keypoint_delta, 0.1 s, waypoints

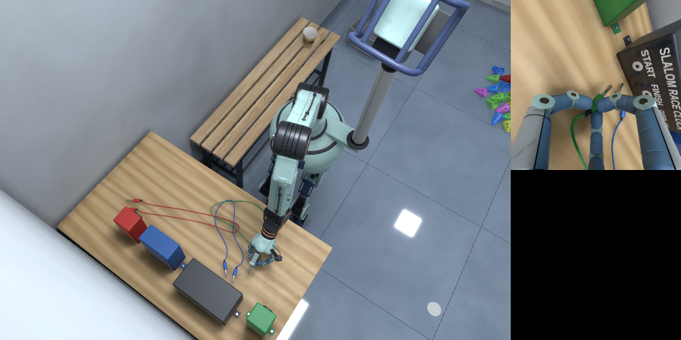R 22 1504 378, -32 78 -53, -95 -30 12, 9, tips 0 -14 132, 8 5 130, -12 8 133. Base. Camera 1551, 1 89 46, 100 -2 0

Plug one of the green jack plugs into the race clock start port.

R495507492488492496505498496t500506496i501501502m507491492 B500500500
